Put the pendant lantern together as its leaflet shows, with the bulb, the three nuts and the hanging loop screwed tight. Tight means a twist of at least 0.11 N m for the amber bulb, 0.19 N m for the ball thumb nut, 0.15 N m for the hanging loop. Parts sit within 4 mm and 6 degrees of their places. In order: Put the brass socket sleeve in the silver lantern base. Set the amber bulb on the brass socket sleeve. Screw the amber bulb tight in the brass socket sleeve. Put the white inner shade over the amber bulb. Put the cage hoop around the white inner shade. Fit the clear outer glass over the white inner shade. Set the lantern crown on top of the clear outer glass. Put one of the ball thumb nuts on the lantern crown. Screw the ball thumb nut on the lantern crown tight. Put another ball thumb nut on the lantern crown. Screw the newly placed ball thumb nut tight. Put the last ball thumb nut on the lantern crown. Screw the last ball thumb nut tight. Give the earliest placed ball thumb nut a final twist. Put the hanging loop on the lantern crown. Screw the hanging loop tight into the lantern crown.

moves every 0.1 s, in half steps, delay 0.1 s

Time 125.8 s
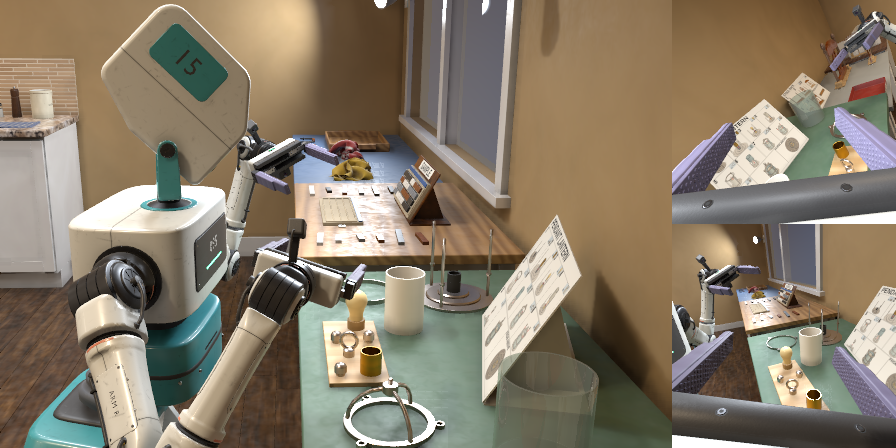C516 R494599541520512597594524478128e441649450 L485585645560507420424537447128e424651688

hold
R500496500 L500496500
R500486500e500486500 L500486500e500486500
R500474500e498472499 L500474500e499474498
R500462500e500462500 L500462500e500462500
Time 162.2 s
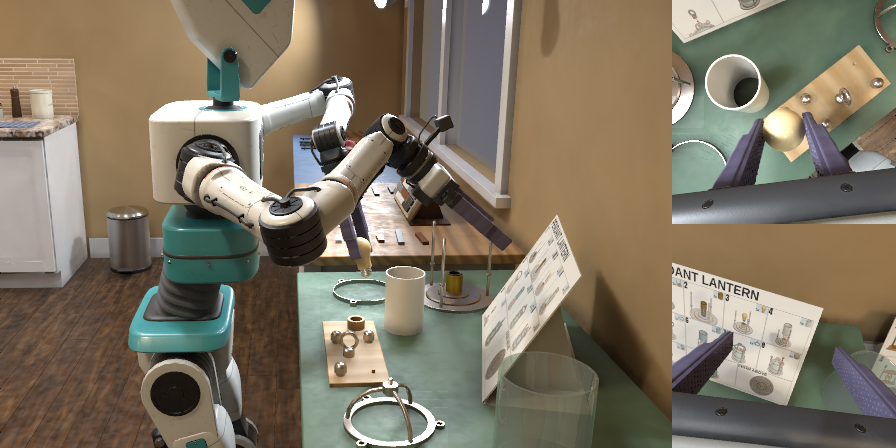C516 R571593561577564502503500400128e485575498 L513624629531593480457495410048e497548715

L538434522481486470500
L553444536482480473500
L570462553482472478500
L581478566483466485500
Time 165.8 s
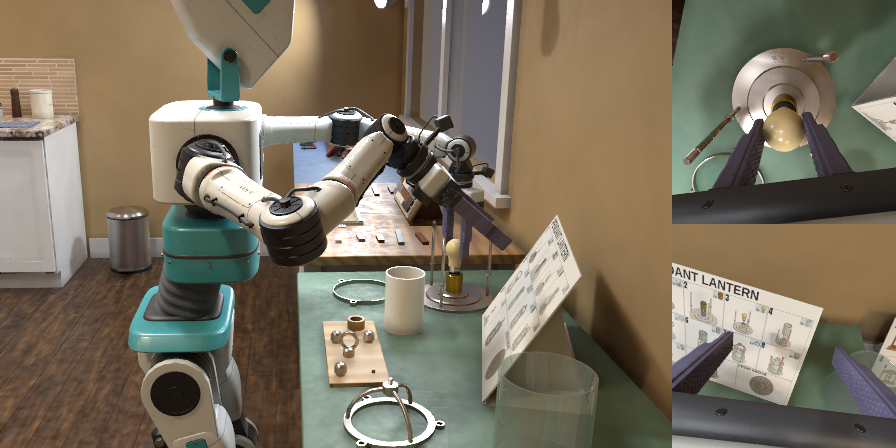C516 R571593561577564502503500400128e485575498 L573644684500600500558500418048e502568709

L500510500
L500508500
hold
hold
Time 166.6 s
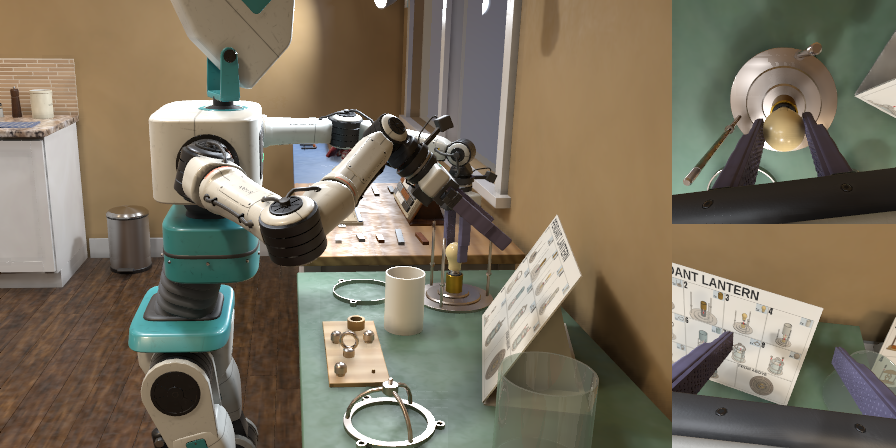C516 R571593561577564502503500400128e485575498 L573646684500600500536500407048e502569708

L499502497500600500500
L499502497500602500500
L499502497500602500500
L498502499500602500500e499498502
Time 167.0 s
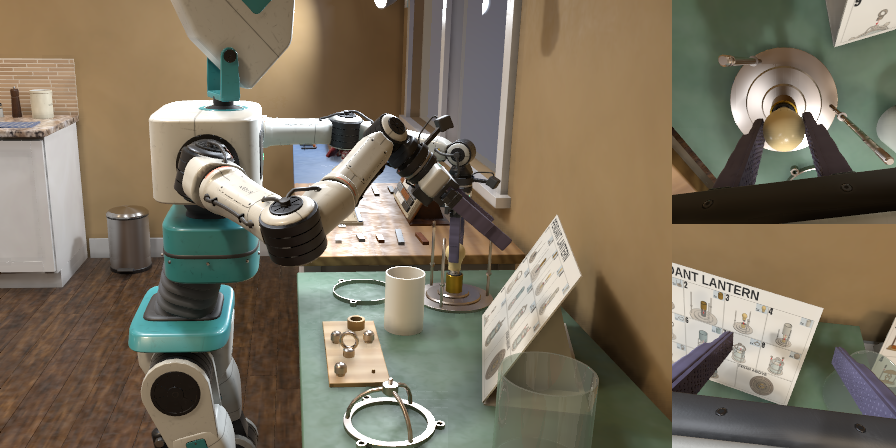C516 R571593561577564502503500400128e485575498 L573646683500600500461500408048e502569708

L498502499500602500500
L498502499500602500500
L498502499500602500500
L498502499500602500500
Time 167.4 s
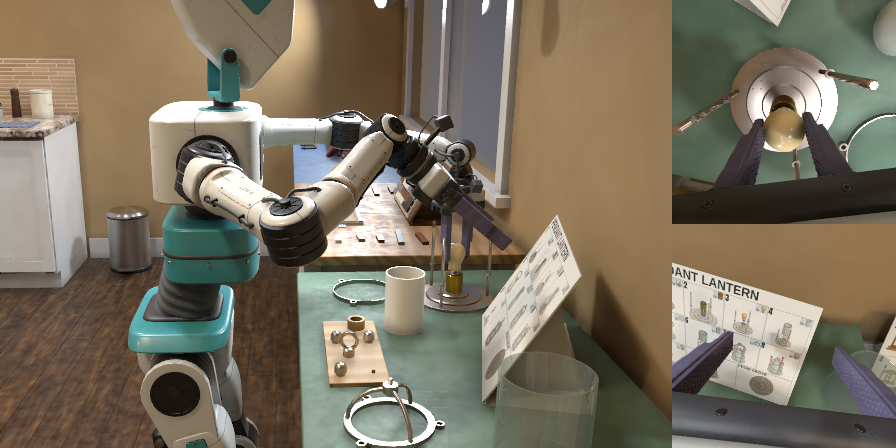C516 R572593561577564502503500400128e485575498 L573646683500600500407500463048e502569708

L498502499500602500500
L498502499500602500500
L498502499500602500500
L498502499500602500500
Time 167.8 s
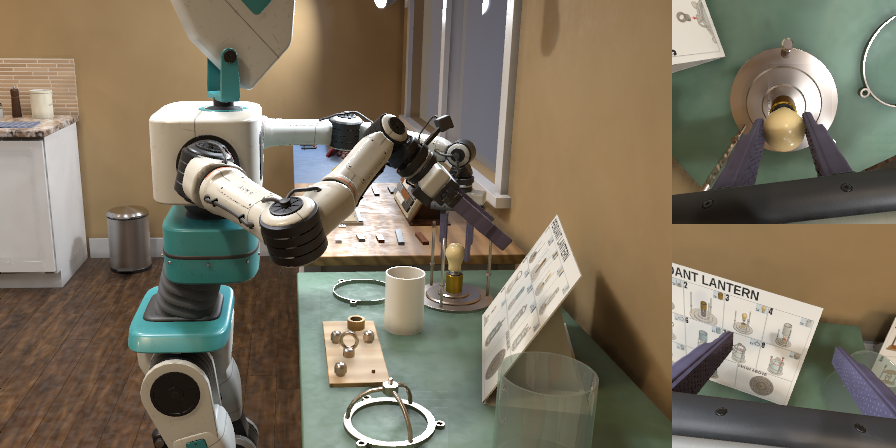C516 R572593561577564502503500400128e485575498 L573646683500600500408500539048e502570708

L498502499500602500500
L498502499500602500500
L498502499500602500500
L498502499500598500511
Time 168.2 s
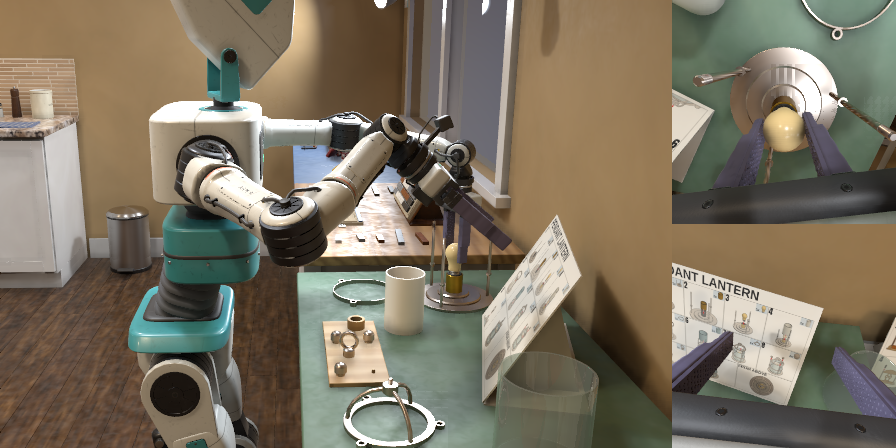C516 R572593561577564502503500400128e485575498 L573646683500600500463500593048e502570708

L498502499500580500500
L498502499499558502500
L498502499499530502500
L500500500500508500500
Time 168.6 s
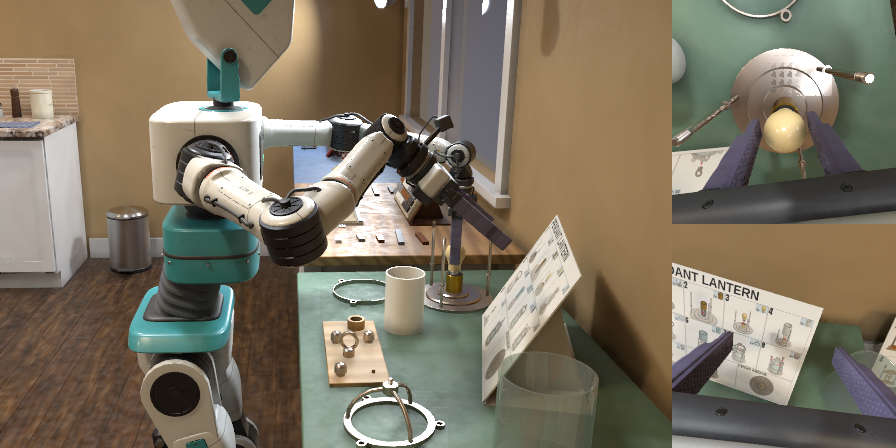C516 R571593561577564502503500400128e485575498 L572646683499600500516500599059e502571708

hold
L501498503501500498500
hold
hold
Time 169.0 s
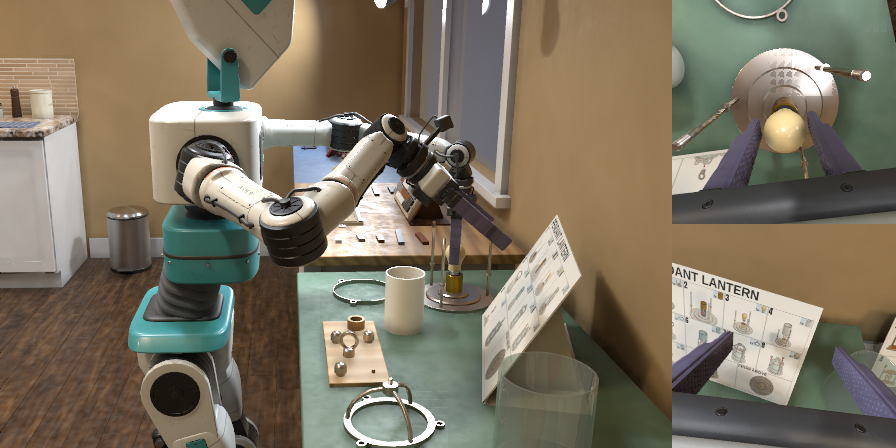C516 R571593561577564502503500400128e485575498 L572646683500600500518500598059e502571709

hold
L500500500500478500500
L500500500500452500500
L500500500500426500500
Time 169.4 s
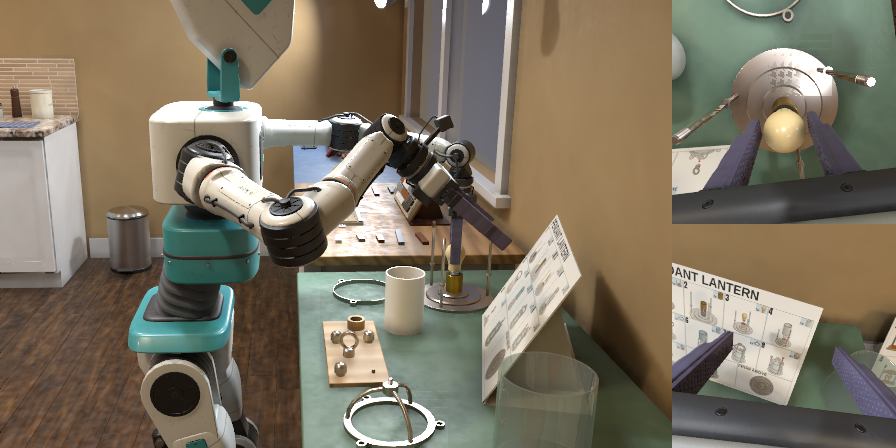C516 R571593561577564502503500400128e485575498 L572646683500600500506500600059e502571709

L500500500500406500500e501492498
L500500500500398500500
L503500499498396499500
L501502498498396499500
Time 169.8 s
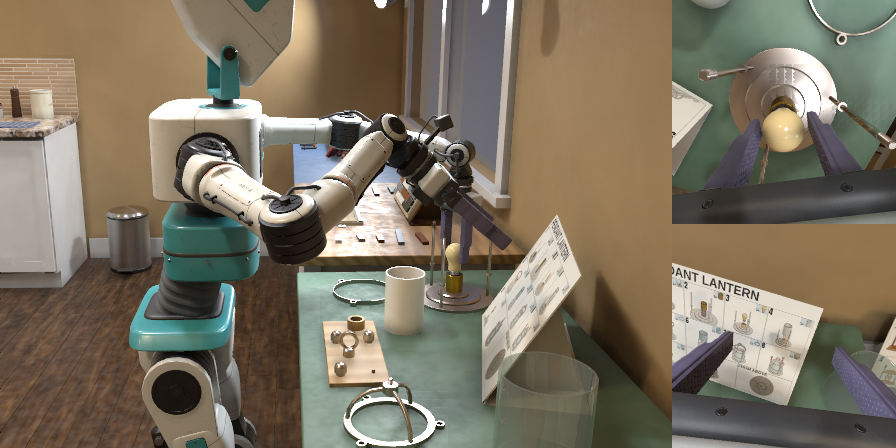C516 R571593561577564502503500400128e484574498 L572646684500600500439500579059e502570709

L500500500500396500500
L500500500500396500500
L500500500500396500500
L500500500500396500500
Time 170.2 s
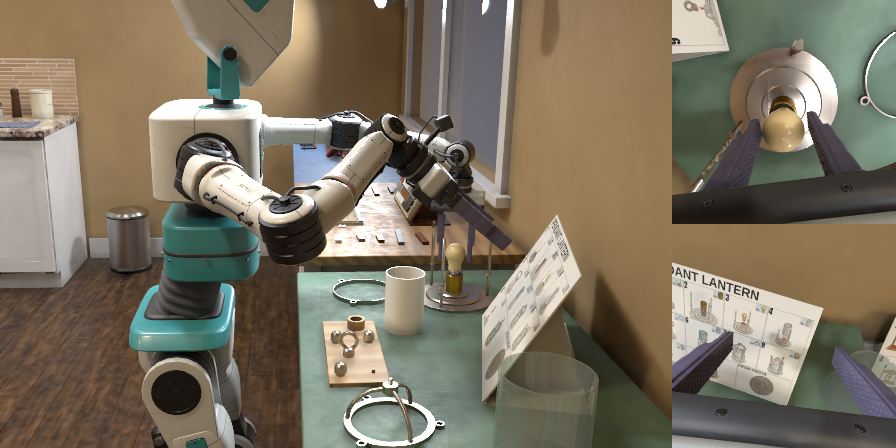C516 R571593561577564502503500400128e484574498 L573646683500600500401500511059e502570709

L500500500500396500500
L500500500500396500500
L500500500500396500500
L500500500500396500500
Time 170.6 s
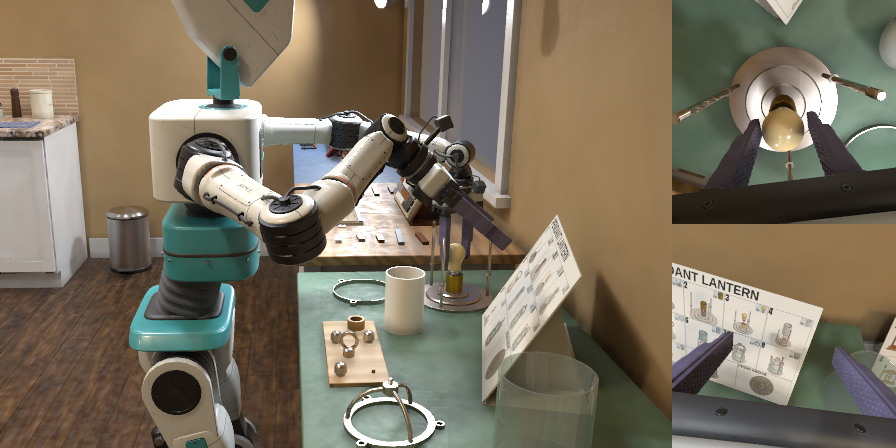C516 R571593561577564502503500400128e484574498 L573646683500600500423500436059e502570709

L500500500500396500500
L500500500500396500500e500492500
L500500500501396498500
L500500500501396498500
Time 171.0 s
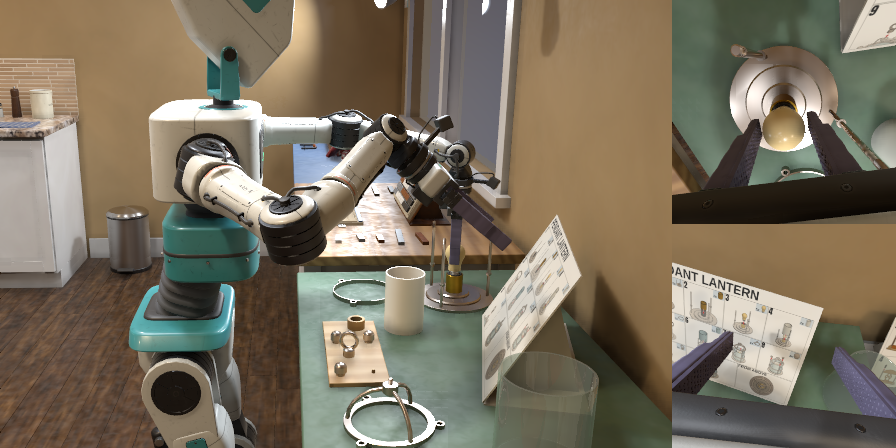C516 R571593561577564502503500400128e484574498 L573646684500600500493500400059e502569708

L502498501500396500500
L502500501500396500500
L500500500500396500500
L500500500500396500500
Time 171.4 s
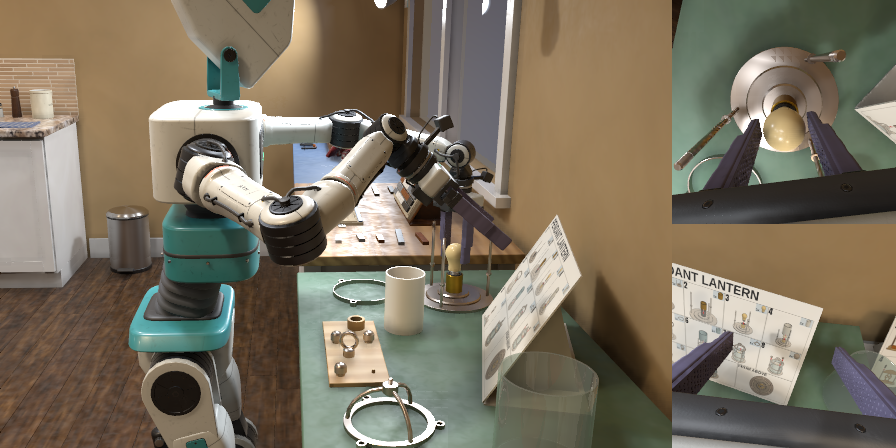C516 R572593561577564502503500400128e484574498 L573646684500600501567500426059e502568708

L500500500500396500500
L501500498500398500500
L501500498500398500500
L500500500500396500500
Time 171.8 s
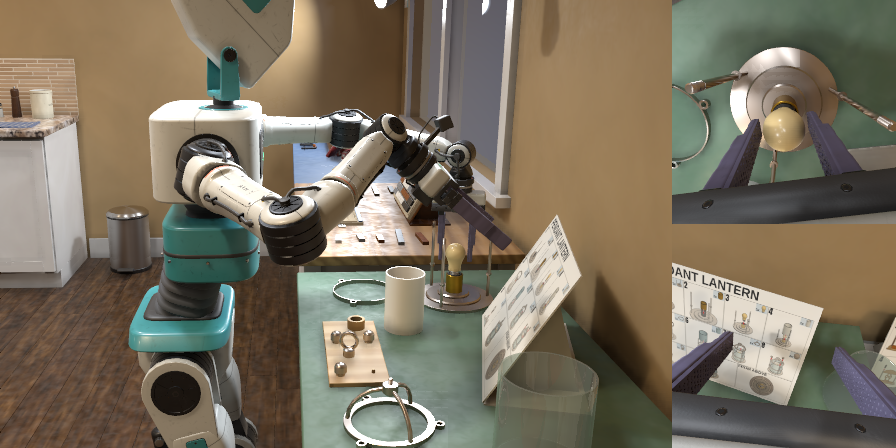C516 R571593561577564502503500400128e484574498 L573646683500600500600500496059e503568708

L500500500500398500486
L500500500500418500500
L500500500500446500500
L500500500500492500500
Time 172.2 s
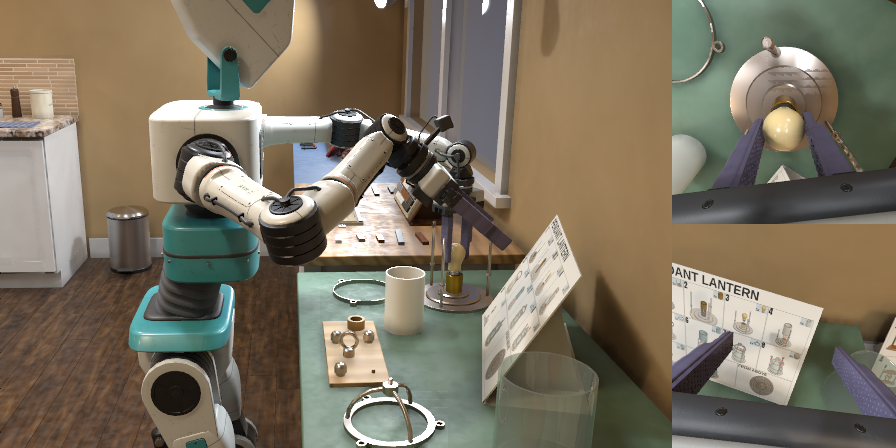C516 R571593561577564502503500400128e484574498 L573646683500600500580500560048e503568708

L500500500500536500500
L500500500500572500500
L500500500500594500500
L500500500500602500500
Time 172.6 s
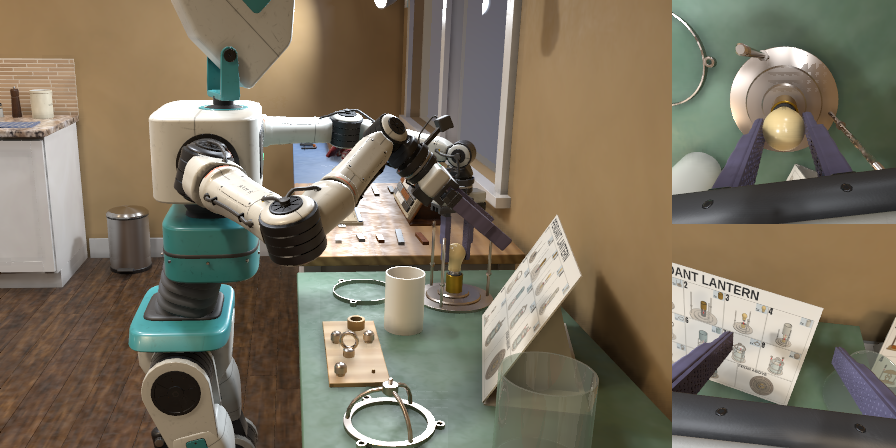C516 R571593561577564502503500400128e484574498 L573646683500600500596500529048e503568708

L500500500500604500500
L500500500500604500500
L500500500500604500500
L500500500500604500500
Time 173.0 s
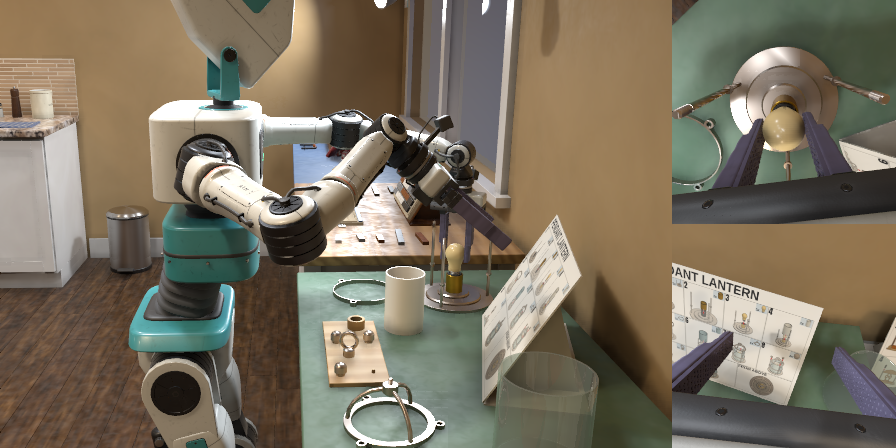C516 R571593561577564502503500400128e484574498 L573646683500600500587500451048e503569708

L500500500500604500500
L500500500500604500500
L500500500500604500500
L500500500500604500500
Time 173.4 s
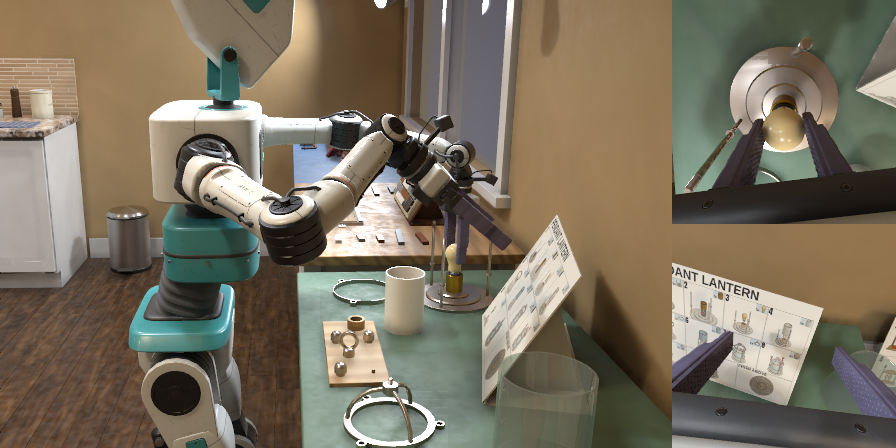C516 R571593561577564502503500400128e484574498 L573647684500600500526500403048e502569708

L500500500500604500500e500492500
L500500500500604500500
L501500498500604500500
L501500498500604500500
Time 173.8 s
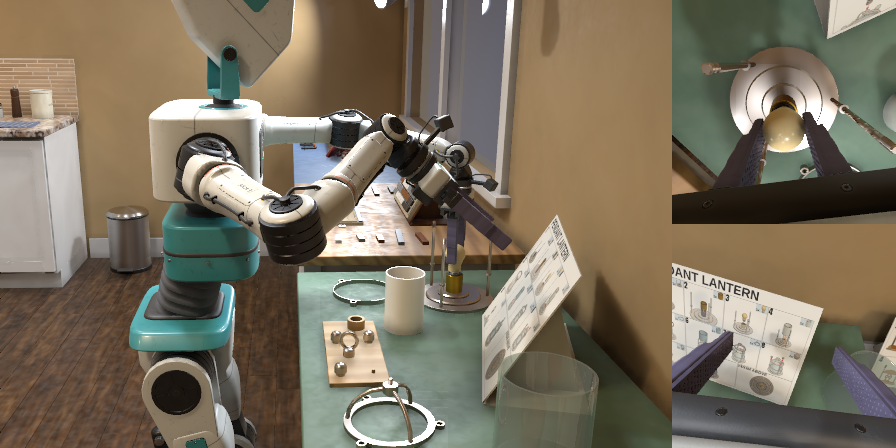C516 R571593561577564502503500400128e484574498 L573647684500600500448500414048e502569709

L501500498500604500500
L501500498500604500500
L501500498500604500500
L501500498500604500500
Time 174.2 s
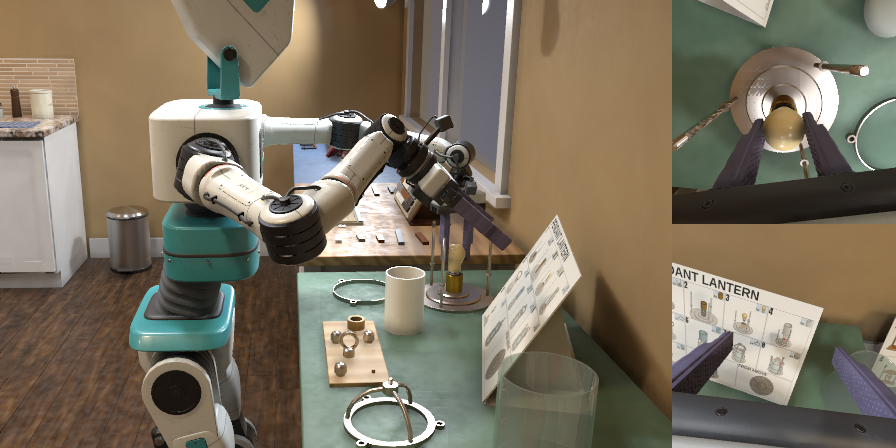C516 R571593561577564502503500400128e484574498 L573647684500600500403500477048e502570708

L499500497500604500500
L499500497500604500500
L498500499500606500500
L498500499500606500500
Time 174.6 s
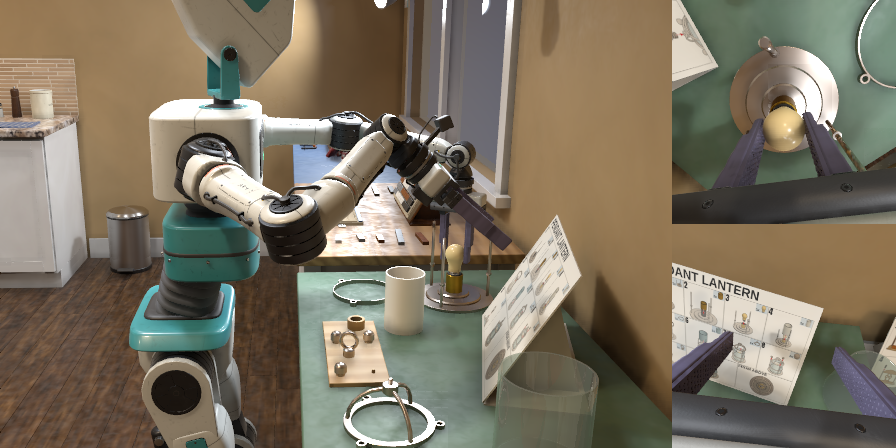C516 R572593561577564502503500400128e484574498 L573647684500600500416500554048e502570708

L498500499500604500500
L498500499500604500500
L498500499500600500511
L498500499500582500500
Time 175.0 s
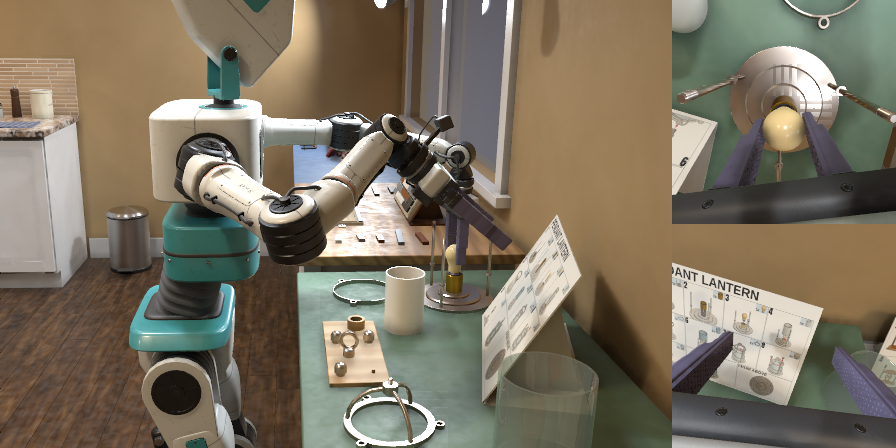C516 R572593561577564502503500400128e484574498 L573647684500600500481500598048e502571708

L498500499500558500500
L498500499500530500500
hold
hold
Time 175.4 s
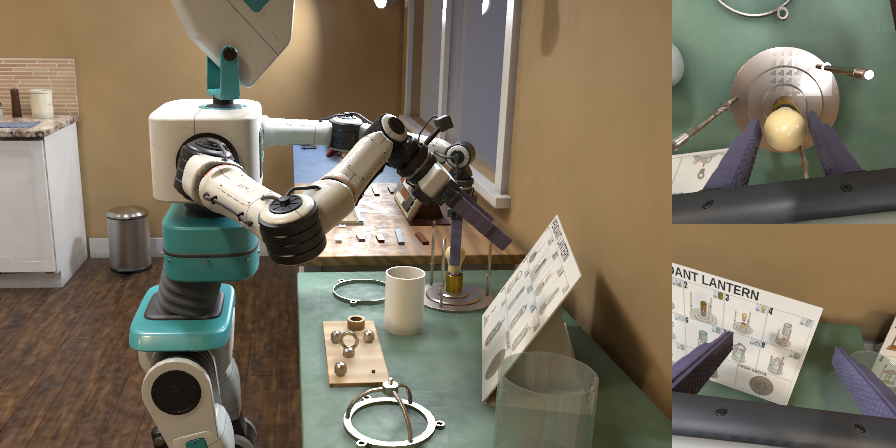C516 R571593561577564502503500400128e484574498 L573647683500600500517500598059e502571708

L501500503500500500500
hold
L500500500
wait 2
L500500500502478501500
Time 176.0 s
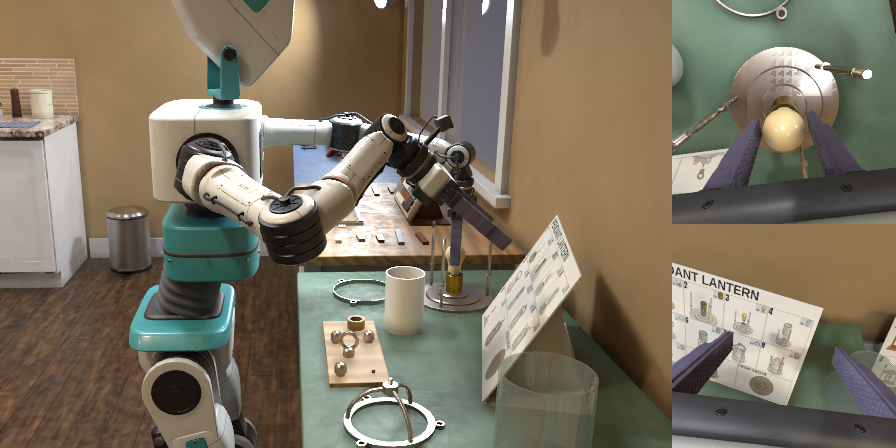C516 R571593561577564502503500400128e484574498 L573647683500600500518500598059e502571708

L500500500500452500500
L500500500500426500500
L500500500500406500500
L501500498500398500500
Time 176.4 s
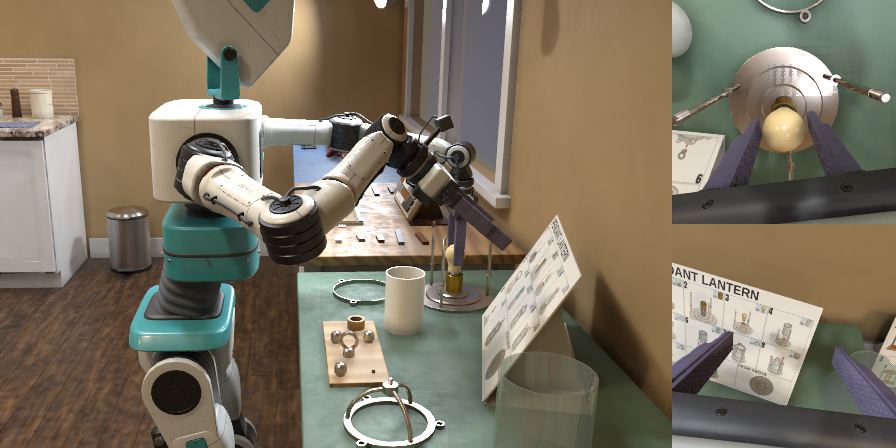C516 R571593561577564502503500400128e484574498 L573647684500600500483500599059e502571708

L500500500500396500500
L500500500500396500500
L500500500500396500500
L500500500500396500500
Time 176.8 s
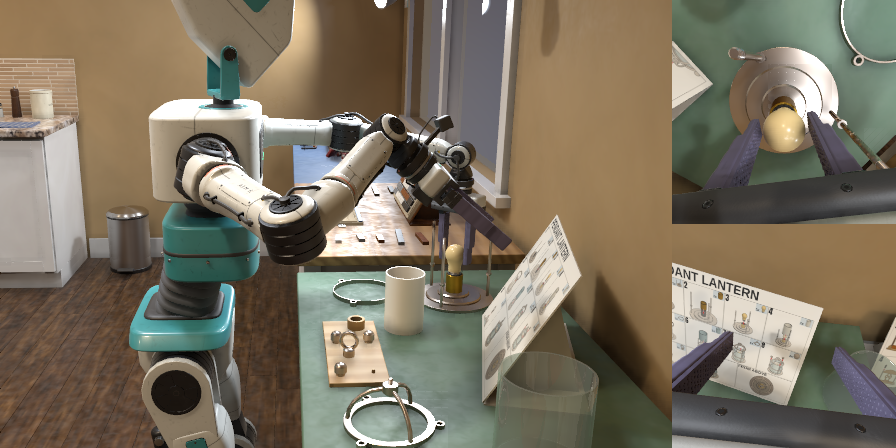C516 R571593561577564502503500400128e484574498 L573647683500600500418500557059e502571708

L500500500500396500500
L500500500498396499500e500490504
L500500500498396499500
L500498500500396500500
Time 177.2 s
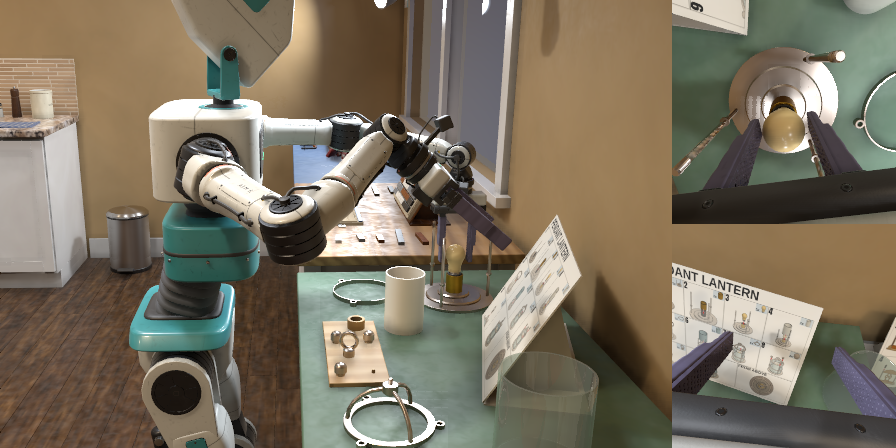C516 R572593561577564502503500400128e484574498 L573647683500600499402500481059e502570708

L500500500500396500500
L500500500500396500500
L500500500500396500500
L500500500500396500500
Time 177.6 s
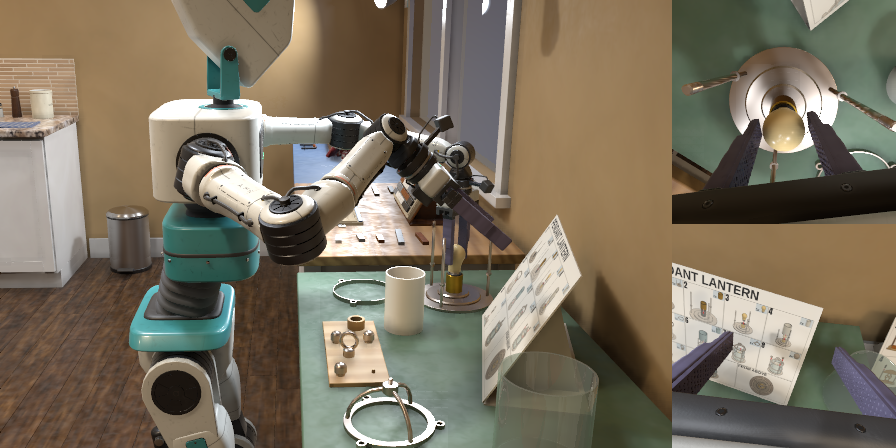C516 R571593561577564502503500400128e484574498 L573647683500600499446500416059e502569709

L500500500500396500500
L500500500500396500500
L500500500500396500500
L500500500502396501500
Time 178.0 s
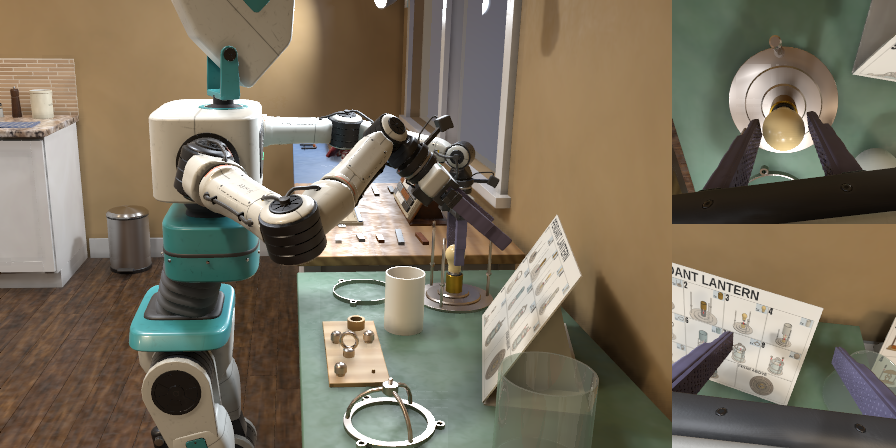C516 R571593561577564502503500400128e484574498 L573647683500600500523500403059e502569709

L500500500502398501500
L500500500500398500500
L500500500500396500500
L499500502500396500500
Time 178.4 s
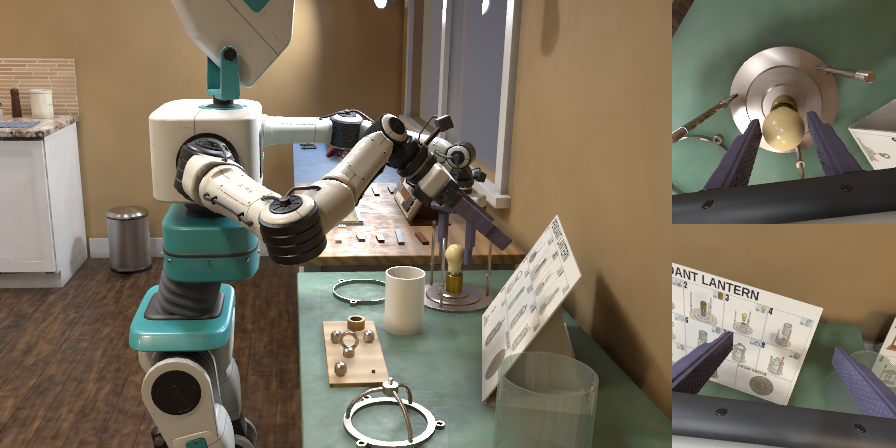C516 R572593561577564502503500400128e484574498 L573647683500600500586500448059e503569708

L500500500500396500500
L500500500500396500500
L500500500500400500486
L500500500500418500500
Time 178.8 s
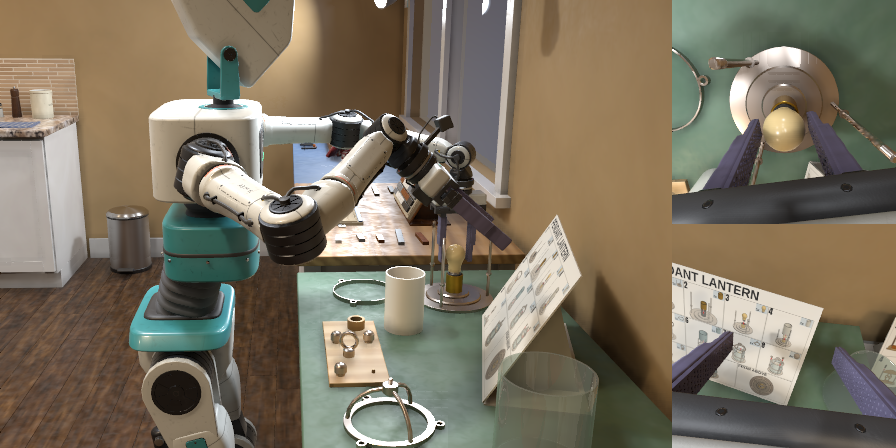C516 R571593561577564502503500400128e484574498 L573647684500600500597500526059e503569708

L500498500500444500500
L500498500500490500500
L500500500500536500500
L500500500500572500500
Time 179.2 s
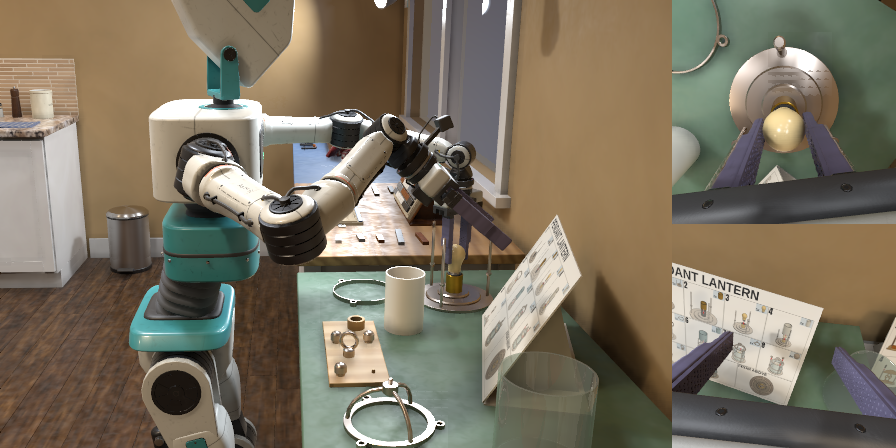C516 R572593561577564502503500400128e484574498 L573647684500600500579500561048e503568708

L500500500500596500500
L500500500500604500500
L500500500500604500500
L500500500500604500500
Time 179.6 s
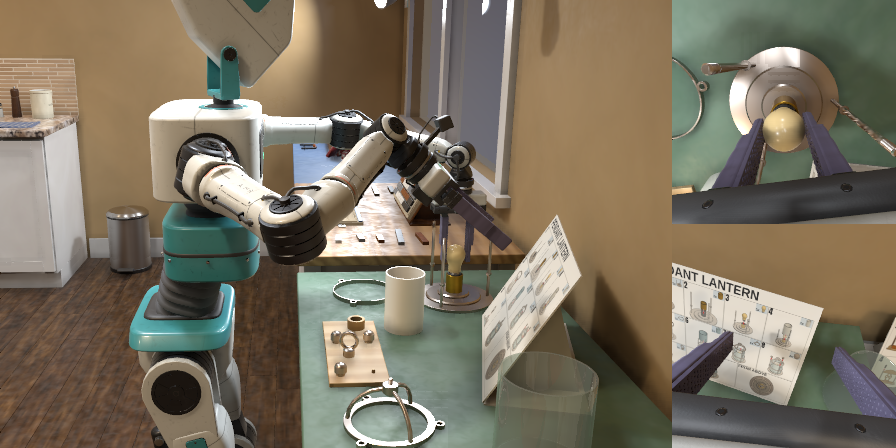C516 R572593561577564502503500400128e484574498 L573647684500600500600500499048e503569708

L500500500500604500500
L500500500500604500500
L500500500500604500500
L500500500500604500500
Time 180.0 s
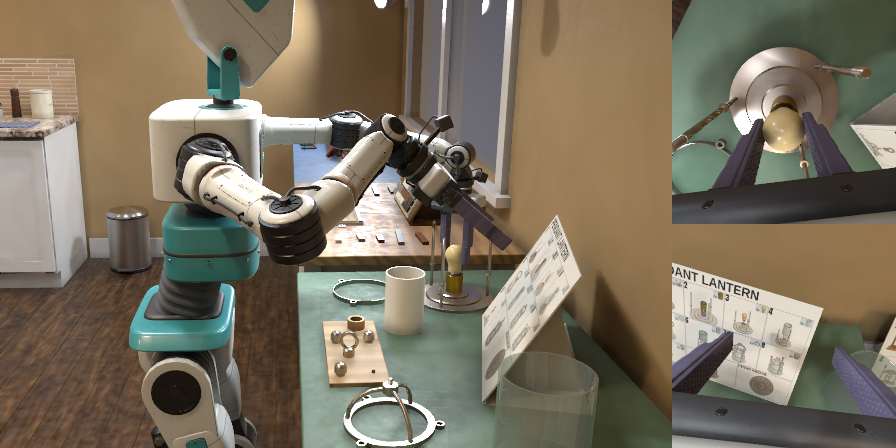C516 R572593561577564502503500400128e484574498 L573647684500600500569500427048e502570708

L500500500500604500500
L500500500500604500500
L500500500500604500500
L500500500500604500500
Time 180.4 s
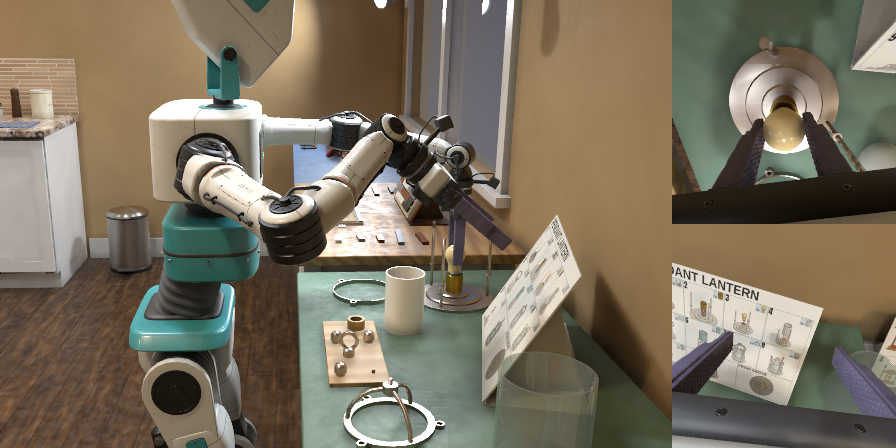C516 R572593561577564502503500400128e484574498 L573647684500600500496500400048e502570708

L500500500500604500500
L500500500500604500500
L500500500500604500500
L500500500500604500500
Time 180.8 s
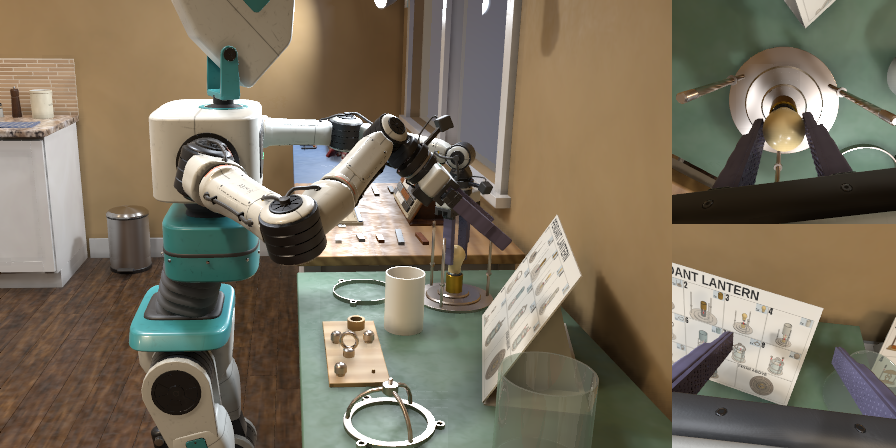C516 R571593561577564502503500400128e484574498 L573647683500600500425500434048e502571708

L500500500500604500500
L500500500500604500500
L500500500500604500500
L500500500500604500500
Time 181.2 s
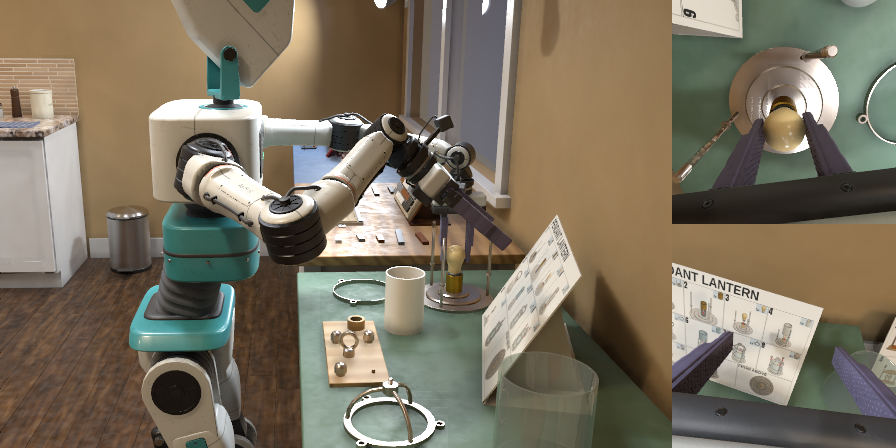C516 R571593561577564502503500400128e484574498 L573648683500600500400500508048e502571708

L500500500500604500500
L500500500500604500500
L500500500500604500500
L500500500500604500500
